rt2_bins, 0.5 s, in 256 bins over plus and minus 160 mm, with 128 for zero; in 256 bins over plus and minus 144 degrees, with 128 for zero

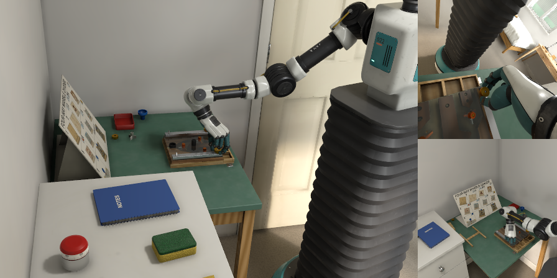R 429 -352 62, 0 -1 -100, -52 86 0, 22, tips 14 27 125, 24 64 126, 7 64 125, -10 40 66, -21 39 59. Base. Camera 1250 978 978, -44 -75 -49, -88 48 6

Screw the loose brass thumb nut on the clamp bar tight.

0 128 127 128 128 128 78 247 131 149 120 127 119 124 127 119 123 128 128 124 129 128 125 128 128 128
